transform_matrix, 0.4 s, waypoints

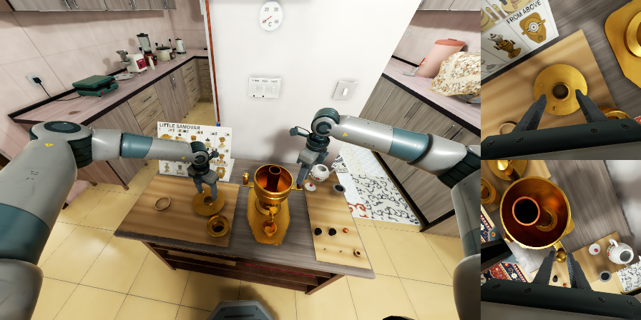R 561 -275 1014, -1 1 -100, 69 -73 -1, 32. L 603 134 872, 0 0 -100, -51 -86 0, 74. Camera 140 -4 1522, 73 -3 -68, -4 -100 0
right matrix: 0.727 0.686 -0.005 0.561 0.686 -0.727 0.007 -0.275 0.001 -0.009 -1.000 1.014; gripper: 0.032
left matrix: 0.863 -0.506 0.000 0.603 -0.506 -0.863 -0.001 0.134 0.001 0.001 -1.000 0.872; gripper: 0.074

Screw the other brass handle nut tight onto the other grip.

right matrix: 0.714 0.700 -0.006 0.561 0.700 -0.714 0.007 -0.275 0.001 -0.010 -1.000 1.014; gripper: 0.000
